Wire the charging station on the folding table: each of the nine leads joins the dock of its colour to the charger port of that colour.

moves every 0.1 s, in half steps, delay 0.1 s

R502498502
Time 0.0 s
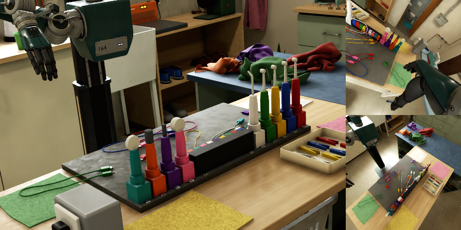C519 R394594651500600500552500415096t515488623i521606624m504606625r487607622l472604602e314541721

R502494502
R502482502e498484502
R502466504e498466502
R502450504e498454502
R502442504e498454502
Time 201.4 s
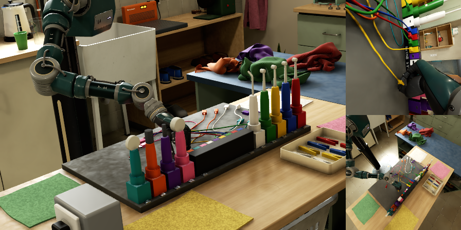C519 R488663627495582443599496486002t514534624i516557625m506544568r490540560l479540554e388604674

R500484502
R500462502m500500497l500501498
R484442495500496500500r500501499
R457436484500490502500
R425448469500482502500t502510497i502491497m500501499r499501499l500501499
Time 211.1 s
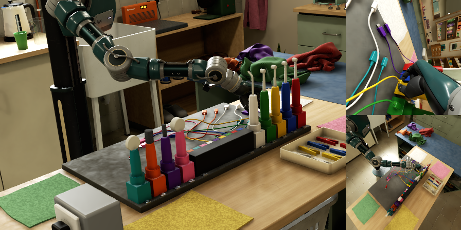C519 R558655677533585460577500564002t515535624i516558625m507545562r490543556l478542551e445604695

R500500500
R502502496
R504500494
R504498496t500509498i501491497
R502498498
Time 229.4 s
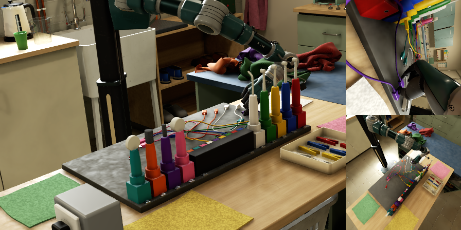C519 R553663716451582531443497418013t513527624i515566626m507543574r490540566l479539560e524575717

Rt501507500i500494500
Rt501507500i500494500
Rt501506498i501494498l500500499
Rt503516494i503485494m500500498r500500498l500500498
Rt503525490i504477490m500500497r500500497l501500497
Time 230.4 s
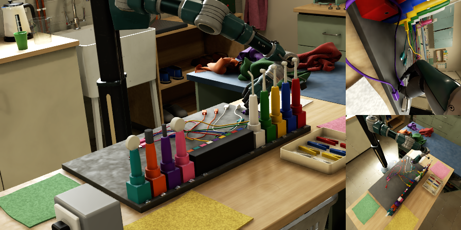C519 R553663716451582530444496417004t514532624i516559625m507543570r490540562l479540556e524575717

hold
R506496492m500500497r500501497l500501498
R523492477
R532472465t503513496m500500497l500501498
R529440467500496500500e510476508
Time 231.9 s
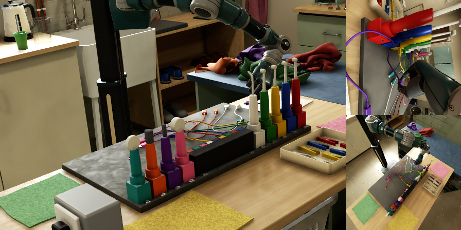C519 R554649702442582501493496400005t514532624i516559625m507545563r490542556l478541551e520559708

R481496487498460500500e470494465
R481496487500458500500e466496462
R480498489500458500500e464500462
R480498489500460500500
R481498487498460500500
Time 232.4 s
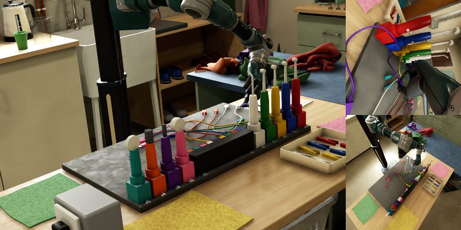C519 R550648697446582480529496404005t514532624i516559625m507545563r490542556l478541551e512558699

R481498487498460500500
R479496487500460498500
R479496487500460498500
R477496485500458500500
R479498485500458500500
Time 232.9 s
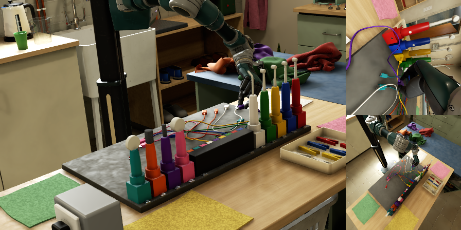C519 R546648693456582462560495420005t514532624i516559625m507545563r490542556l478541551e503554691

R479498485500460500500
R477498485498460500500t502513496r500501500
R477496485498458500500
R477498483500458498500
R477498483500460498500t502516495i502486495
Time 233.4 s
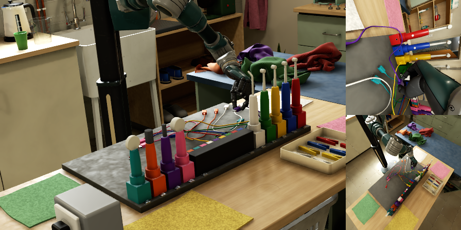C519 R541648688472581449584495447005t514532624i516559625m507545563r490543556l478541551e491552683

R477498483500460500500t503518494i503484494
R479496483500460500500t503521493i503481493
R477496483500458500500t504523491i504479491
R477496481498458498500t504525490i504476489
R477498481498458498500t504526490i504475489
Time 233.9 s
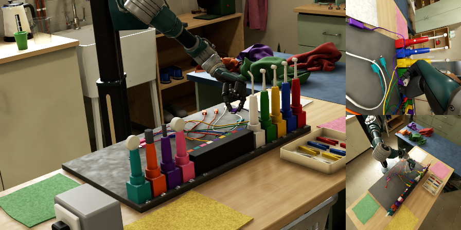C519 R537647683492581442598495479004t514533624i517559625m507545563r490543556l478541551e468554675

R475498479500460498500i501475488
R473498477500460500500t507525490e378528505
R469498469500458500500e381524511
R464500460500458500500e391516519
R454500448500458498500
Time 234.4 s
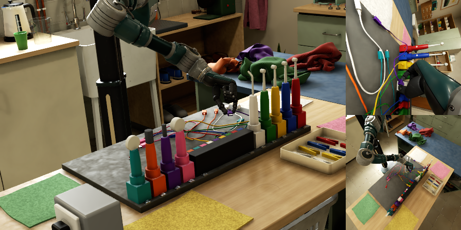C519 R531647677513581443599495515004t513533624i516559625m507545563r490543556l478541551e439560675

R447500440500460498500
R439500429500460498500
R435502423500458498500
R434502417500458498500
R432502417502458498500
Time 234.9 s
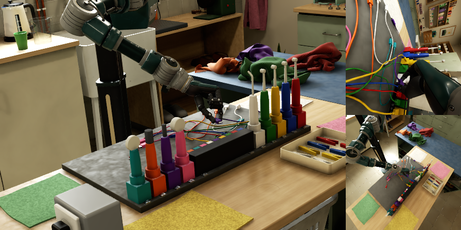C519 R518648661533580450587494549004t514533624i516559625m507545563r490543556l478541551e419558681

R435508419502460500500
R443516423502464500500
R465524436500472500500
R490530458500484500500t505520493i503483493
R507528480t505516495i503486495r500500499l500501499
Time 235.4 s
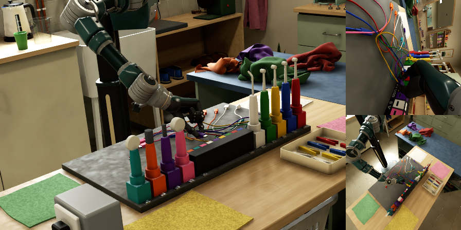C519 R504651641548580464567493574004t514533624i516559625m507545563r490543556l478541551e421558680

R506514494t504512497i502490497m500501499
hold
Rt502513496i501489496
R498498504
hold
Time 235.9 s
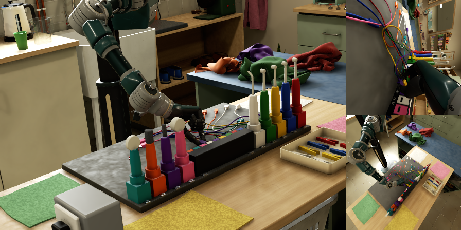C519 R505654638548580465565493575005t516532624i516560625m507546562r490543555l478542550e427560678

Re512494495
hold
Re518490493
hold
R500498504
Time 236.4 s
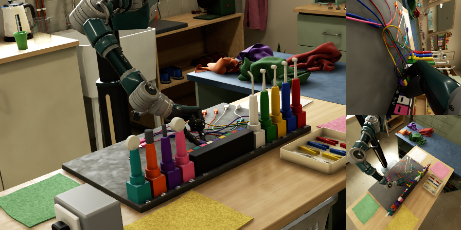C519 R505654638548580465566493575005t516533624i516560625m507546562r490543555l478542550e428558677

Rt501512496m500500501
hold
R498498504
hold
hold
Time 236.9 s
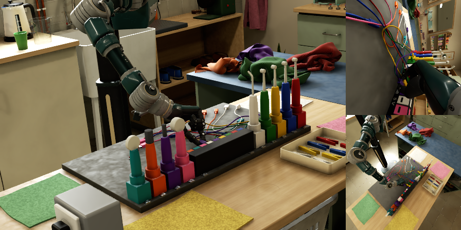C519 R505655638548580465566493575005t515532624i516560625m507545563r490543555l478542550e429558677

hold
R506500498502506498500
R512500493502514496500
R517500487500514496500t501513496i502488496
R517498485500510498500
R510498490500506498500
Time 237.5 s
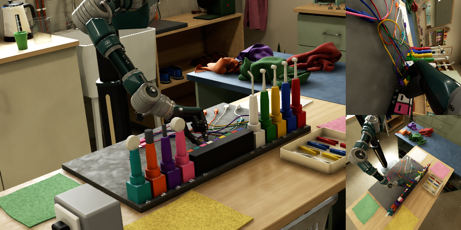C519 R507655636547580462571491570005t515532624i516559625m507545563r490543555l478542550e430558677

hold
hold
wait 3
R500496502
hold
hold
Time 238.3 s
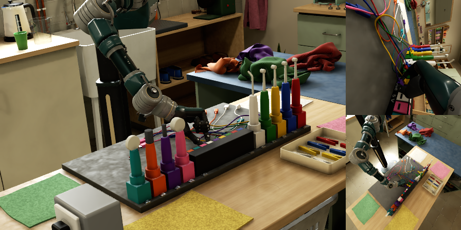C519 R508655635547579461572491569005t515532624i516560625m507546563r490543555l478542550e432559676

R500498504
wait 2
R500496500
R502496496
R504498494
R504498496e522498493
R500498498
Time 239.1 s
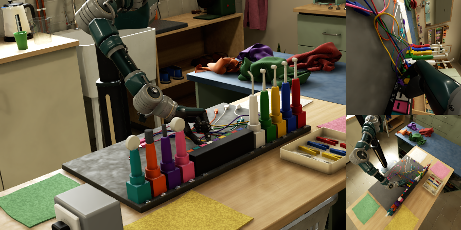C519 R509655634547579462572490569005t515532624i516560625m507546563r490543555l478542550e433559676

R498496500
R502498502
R504498504
hold
R498500500
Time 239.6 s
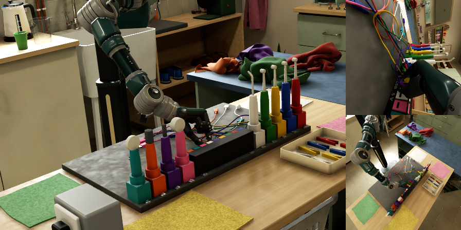C519 R510655633547579461572491569005t515532624i516559625m507546563r490543555l478542550e435558676

R500498498
R502498496
R506496494t501516495i502485494
R506498492t500518494i502482493
R508498492t500521493i503479492
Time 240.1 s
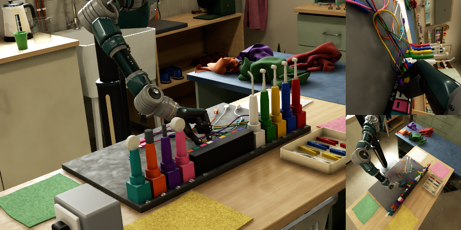C519 R510655632547579462572491569005t516533624i516560625m507546563r490543555l478542550e436559676

R508498492t499523491i504477490
R508498492t498525490i505474488
Rt497525490i504472487
Rt497524490i504471486
Ri504472487
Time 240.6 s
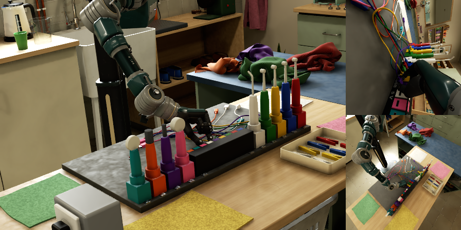C519 R510655631547580462572491569003t519535624i517560625m507546563r490543555l478542550e437559675

hold
hold
R502498502t496523490i505473487
R498498510t495522491i504474488
R491496516t495521492
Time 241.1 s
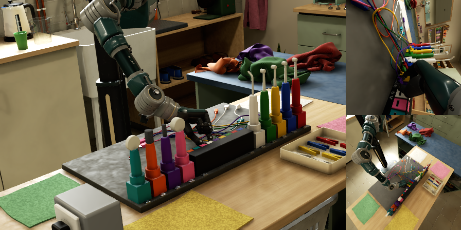C519 R510655632547580462572491569003t518535624i516560625m507546563r490543555l478542550e437559675

R489496520t497520492i504475489
R489496516t502513496i502483493
Rt506507499i499491497m500500499
Rt510507499
hold
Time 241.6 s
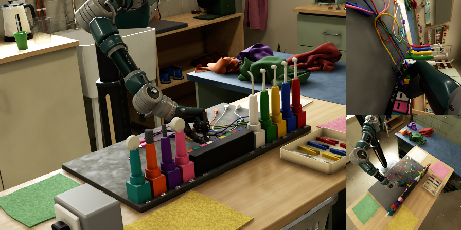C519 R508655634547579461572491569003t508534623i518557625m507546563r490543555l478542550e433558676

Ri501492497m499500500
Rt502511497
hold
R496496506
R489496514e498494498
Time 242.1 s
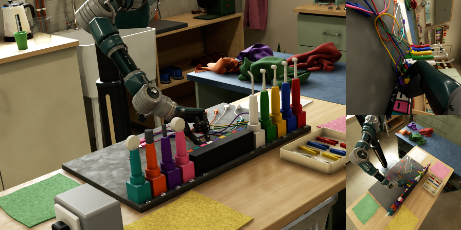C519 R508655634547579461572491569005t514532624i516559625m506546562r490543555l478542550e433558676

R481498523e490488500
R471498531498500504500e478486503
R465504530494500506500e472490507
R467520525494500506500e490498502
R473536517496500504500e514508495
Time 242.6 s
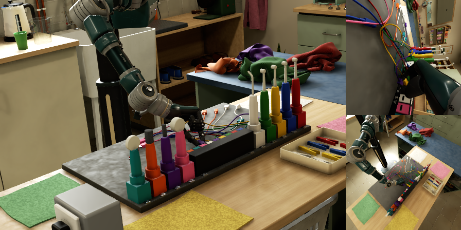C519 R503655639545580460572494569005t514532624i516559625m506546562r490543555l478542550e428555677

R481538513e526510491
R490528510e526508493
R494514508
hold
hold
